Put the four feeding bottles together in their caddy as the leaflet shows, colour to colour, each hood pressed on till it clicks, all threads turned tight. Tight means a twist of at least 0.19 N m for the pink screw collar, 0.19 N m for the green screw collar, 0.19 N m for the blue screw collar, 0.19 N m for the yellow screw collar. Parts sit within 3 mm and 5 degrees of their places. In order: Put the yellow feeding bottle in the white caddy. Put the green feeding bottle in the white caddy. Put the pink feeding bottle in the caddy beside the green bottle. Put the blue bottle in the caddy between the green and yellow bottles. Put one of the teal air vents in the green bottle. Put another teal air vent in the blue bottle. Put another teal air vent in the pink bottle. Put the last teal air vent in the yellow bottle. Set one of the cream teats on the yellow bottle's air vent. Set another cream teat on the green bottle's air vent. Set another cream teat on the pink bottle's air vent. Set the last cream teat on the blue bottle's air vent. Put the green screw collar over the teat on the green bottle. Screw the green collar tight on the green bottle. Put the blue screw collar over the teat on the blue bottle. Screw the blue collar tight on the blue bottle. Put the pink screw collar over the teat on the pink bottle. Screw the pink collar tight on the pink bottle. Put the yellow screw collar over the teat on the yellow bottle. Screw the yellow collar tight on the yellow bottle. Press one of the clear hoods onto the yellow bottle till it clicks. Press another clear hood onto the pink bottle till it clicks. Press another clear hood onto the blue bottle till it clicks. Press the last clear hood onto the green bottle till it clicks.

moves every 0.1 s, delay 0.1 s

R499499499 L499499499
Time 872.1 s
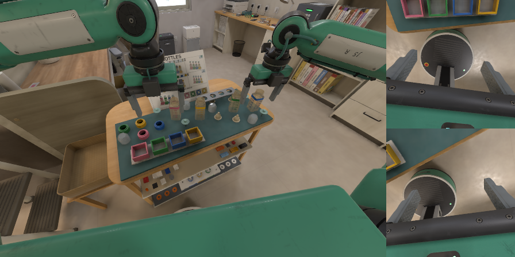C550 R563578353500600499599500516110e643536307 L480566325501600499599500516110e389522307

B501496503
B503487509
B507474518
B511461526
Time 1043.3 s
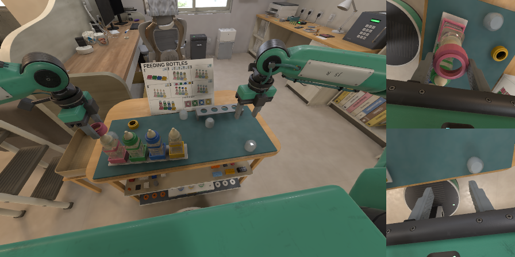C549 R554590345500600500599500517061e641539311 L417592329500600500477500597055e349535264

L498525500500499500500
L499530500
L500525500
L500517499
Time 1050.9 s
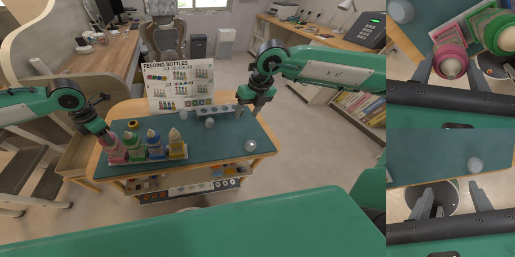C550 R554590345500600500599500517061e641539311 L416608329500600500578500437055e349543265

L501500499500562499500
L500500499500561500500e500501501
L500500499501561500500
L501500499501562500500
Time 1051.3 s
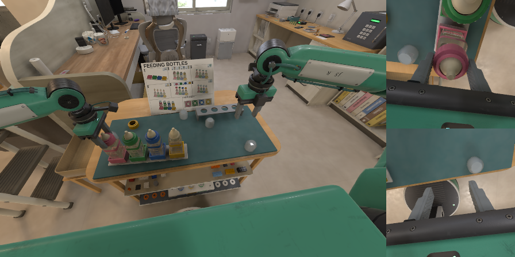C549 R554590345500600500599500517061e641539311 L416608329500600500500500400055e348544265

L501500499500561500500e501502503
L500500500500561500500
L500500500501561500500e500500500
L500500499501561500500
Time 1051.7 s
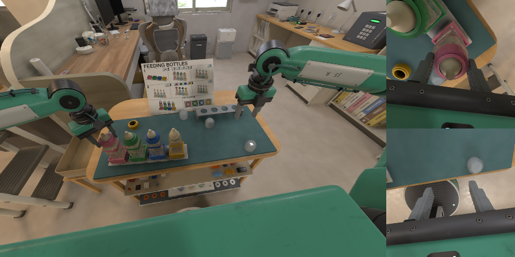C549 R554591345500600500599500517061e641539311 L416609329500600499423499437055e348545266

L501500499501561500500
L501500499501561500500e500500500
L500500499500562499500
L500499499500557499500
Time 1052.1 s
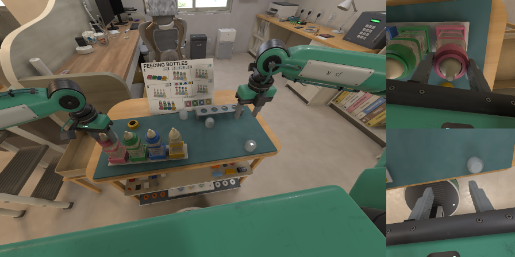C549 R554590345500600500599500517061e641539311 L416608329499600500402499520055e348545266

L500499499500537500500
hold
hold
hold
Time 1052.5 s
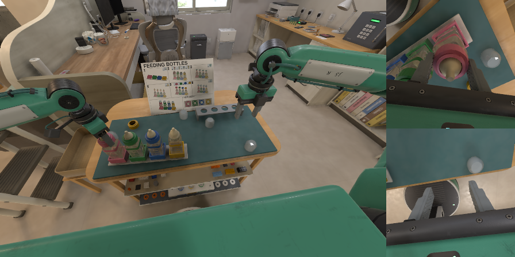C550 R554590345500600500599500517061e641539311 L416608329500600500420500559055e348546265

L500499499500476499510e501498501
L500499499500451499508
L500499499500440500500
L501500499500439500500e502497503
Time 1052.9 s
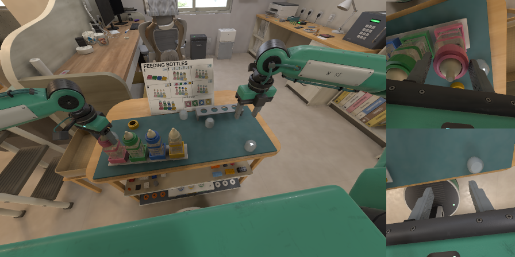C549 R554590345500600500599500517061e641539311 L416609329501600500402501519063e348545265

L501500500500439500500
L500499500500439500500
L500499499500438500500e501497501
L500499499500438500500
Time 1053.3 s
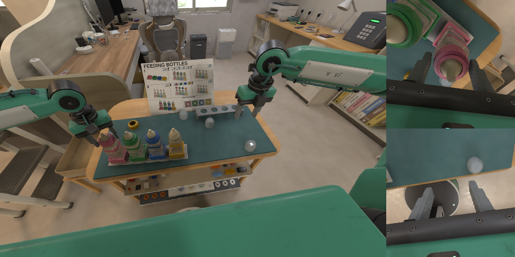C549 R554591345500600500599500517061e641539311 L416609329500600500423500436063e348545265

L500499499500439500500
L500499499500439500500
L500499499500439500500e501498502
L501499499500439500500
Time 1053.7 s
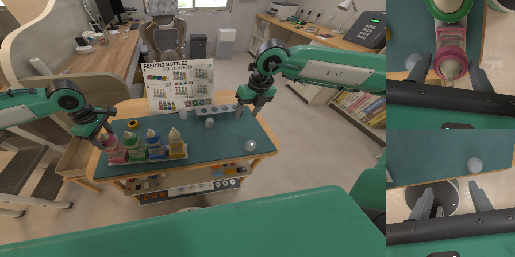C549 R554590345500600500599500517061e641539311 L416608329500600500502500400063e348544265

L501499499500439500500e501496502
L500500499500438499500
L500499499500439499500
L500499499500439500500e501498502
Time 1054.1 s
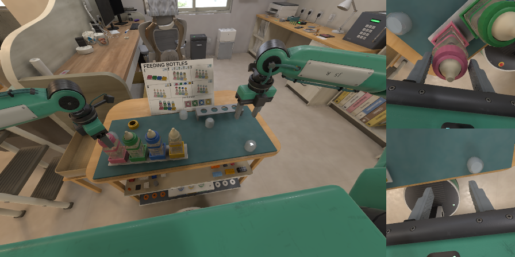C549 R554591345500600500599500517061e641539311 L416609329500600500579500438063e348544265

L500499499500439500500
L500499499500438500500e501496501
L500500499500438499500
L500499500500439499500
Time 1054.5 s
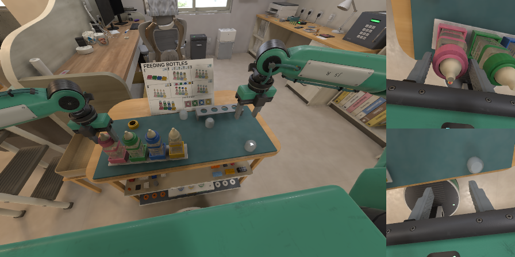C549 R554590345500600500599500517061e641538311 L416609329500600500598500522063e348542265

L500499499500439499500e501497501
L500499499500439500500
L501499499500438500500
L501499499500439499500e501497501
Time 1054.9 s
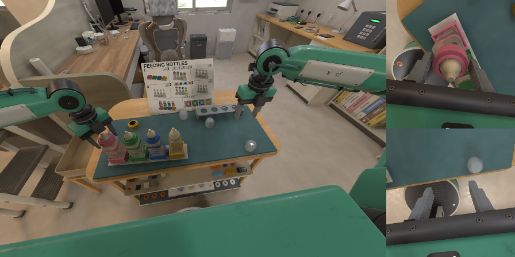C549 R554590345500600500599500517061e641539311 L416609329500600500544500590063e349542265

L500499499500439499500
L500499499500447500488
L500500499500488500500
L500499499500533500500e501500502
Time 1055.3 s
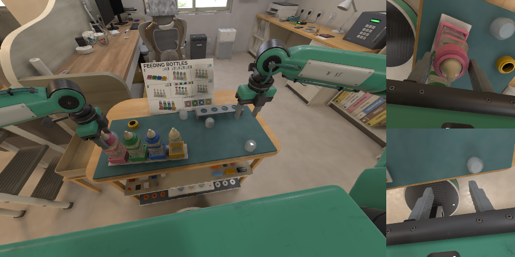C549 R554590345500600500599500517061e641539311 L416608329500600500469500595055e349541265

L500499499500557500500
L501500499501561500500
L500500499501561500500e500501500
L500499500500561500500
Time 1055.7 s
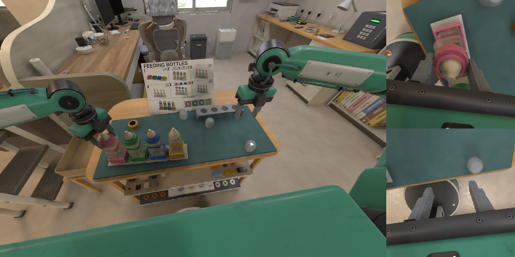C549 R554590345500600500599500517061e641539311 L416609329500600500545500589055e349542265

L501499500500562500500
L501500500501561500500e500501501
L501500500501561500500
L501499499501561500500
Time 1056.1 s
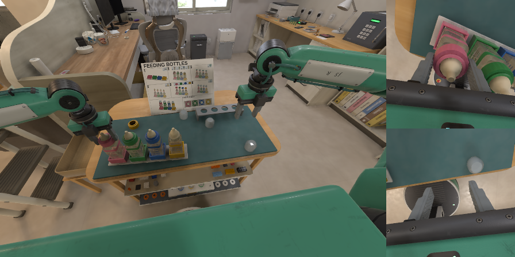C549 R554590345500600500599500517061e641539311 L416609329500600500598500521055e349542266

L501499499500561500500
L500500499500562499500e500501500
L500500500500562499500
L501500499500561500500
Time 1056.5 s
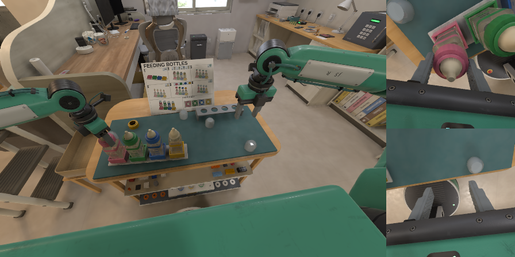C549 R554590345500600500599500517061e641539311 L416609329500600500578500437055e349543265

L501500499501562500500e500503501
L501500499501561500500
L500500499500561500500e500501501
L500500500500561500500
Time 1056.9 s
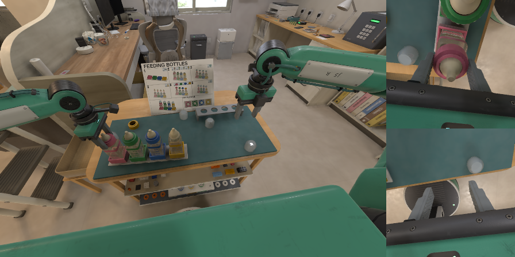C549 R554591345500600500599500517061e641539311 L416609329500600500500500400055e348544265

L500500500501561500500e501500501
L500500500501561500500
L501499499501562500500
L501499499501562500500e500502500
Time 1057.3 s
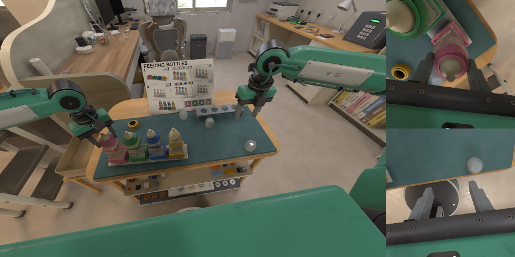C549 R554591345500600500599500517061e641539311 L416609329500600499423499437055e348544266

L501500500501562499500
L501500500500561499500e500502501
L501499499500561499500
L500499499500553499510e500501500
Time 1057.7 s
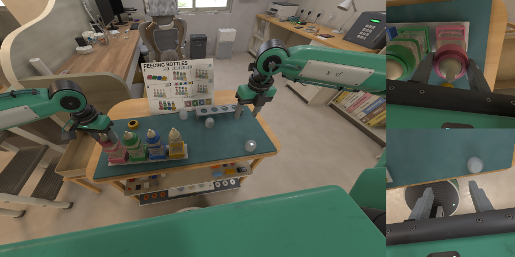C549 R554590345500600500599500517061e641539311 L416609329500600500402500521055e348546266

L500499499500514499508
L501499499501471500500
L500500499501448500500e501498501
L500500499500443499500
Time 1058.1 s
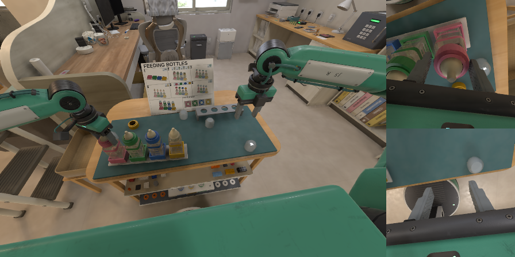C549 R554590345500600500599500517061e641539311 L416609329500600500403500523063e348546265

L500499499500443499500
L500499499500443500500e501499502
L500499499500443500500
L501499499500443500500e501497502
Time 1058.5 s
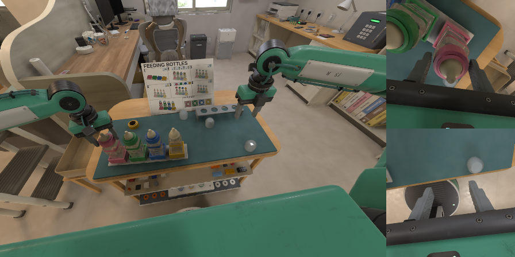C549 R554590345500600500599500517061e641539311 L416609329500600500417500444063e348545265

L500499499500443500500
L500499499500444500500
L500499499500444499500e501498501
L500499499500444499500
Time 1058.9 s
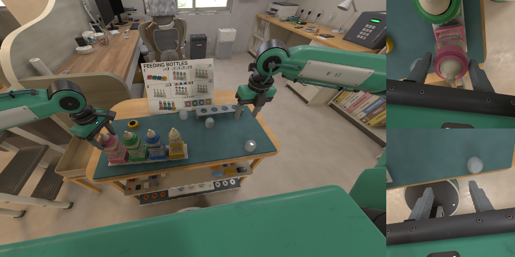C549 R554590345500600500599500517061e641539311 L416609329500600500485500401063e348545265

L500499499500443500500
L500500499499443500500e501497502
L501500499499443500500
L501499500500444500500
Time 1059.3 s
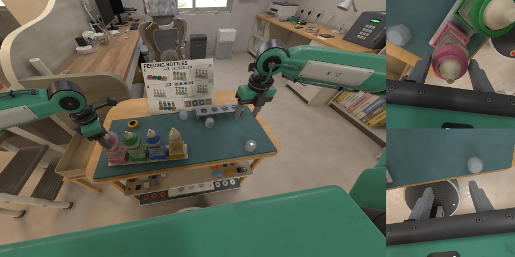C549 R554590345500600500599500517061e641539311 L416609329500600500562500422063e348544265

L500499499500444500500
L500499499500443500500e500496500
L500499499500443500500
L500499499500443500500
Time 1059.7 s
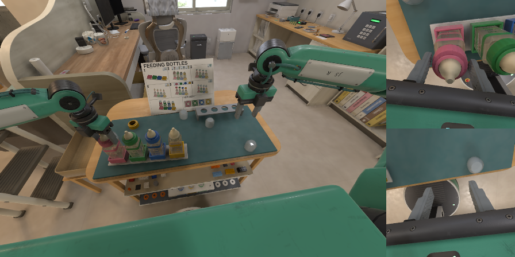C549 R554590345500600500599500517061e641538311 L416609329500600500600500492063e349543265

L500499499500444499500
L500499499500444499500e500498500
L500499499500444500500
L501499499500444500500
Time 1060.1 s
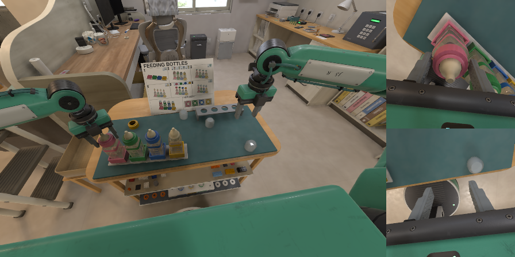C549 R554590345500600500599500517061e641539311 L416609329500600500574500568063e349543265

L501500499500444500500e501498502
L500499499500447500500
L500499499500466500500
L500499499500487500500
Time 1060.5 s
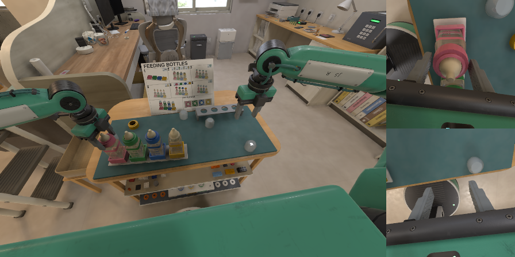C549 R554591345500600500599500517061e641539311 L416609329500600500506500600063e349542265

hold
hold
L500499499501523500489
L500500499501545500500e501500501
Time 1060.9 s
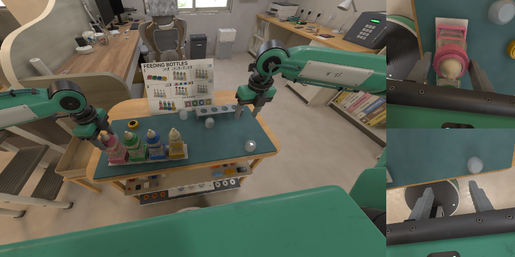C549 R554591345500600500599500517061e641539311 L416609329500600500504500600063e349542265

L500500499500556500500
L500500500500557500500
L500500500500557500500e501500502
L500500500500557500500
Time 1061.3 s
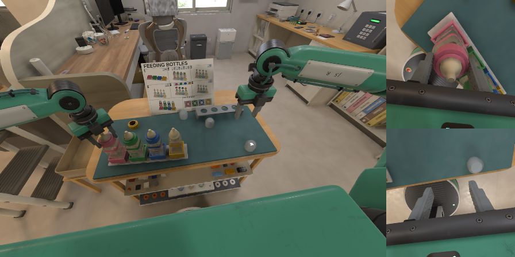C549 R554590345500600500599500517061e641539311 L416609329500600500575500567055e348543265

L501500500501556500500
L501500499501557500500
L500500499501557500500e500501500
L500500499501557500500
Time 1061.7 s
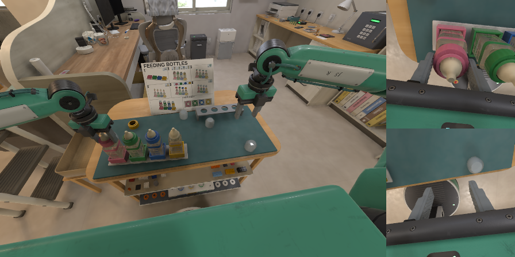C549 R554590345500600500599500517061e641539311 L416609329500600500600500491055e349543265

L501500500500556500500
L501500500500557500500e501501503
L501500500501557500500
L501500499501555500500
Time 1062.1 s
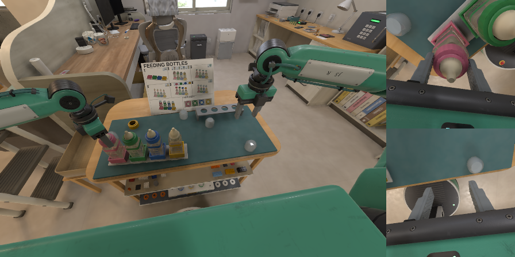C549 R554590345500600500599500517061e641539311 L416609329500600500562499421055e349544266

L500499499500485500506e501500502
hold
L500499499500475500500
L500499499
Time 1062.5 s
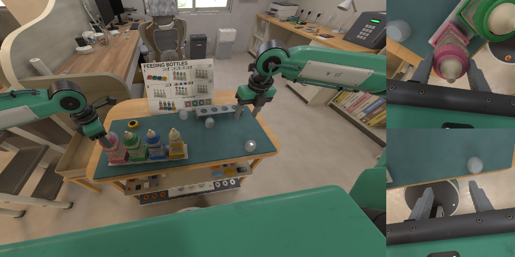C549 R554591345500600500599500517061e641539311 L416610329500600500564500423055e348544265

hold
L500499499500505500500
L500499499500518500500
L500499499500529500500
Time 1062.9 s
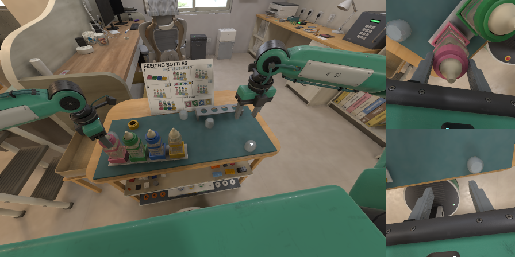C549 R554591345500600500599500517061e641539311 L416610329501600500559500419055e348544265

L500499499500535500500
L500499499500531500500e502499503
L500499499500519500500
hold
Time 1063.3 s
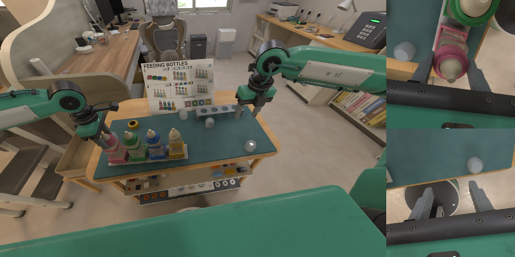C549 R554591345500600500599500517061e641539311 L416610329501600499519499402055e348545265

hold
L500499499500500501492
hold
hold
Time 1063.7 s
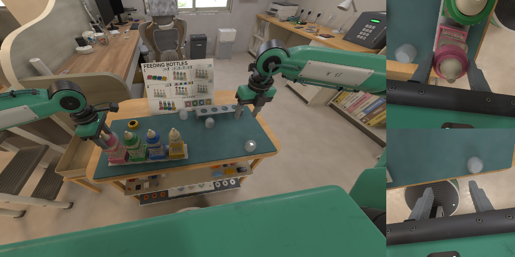C549 R554591345500600500599500517061e641539311 L416610329500600499517499401055e348544265

hold
R500499499 L500499499500500500500
L500499499500487500500
L500499499500470500500
L501499500500459500500e501498502
L501499500500456500500
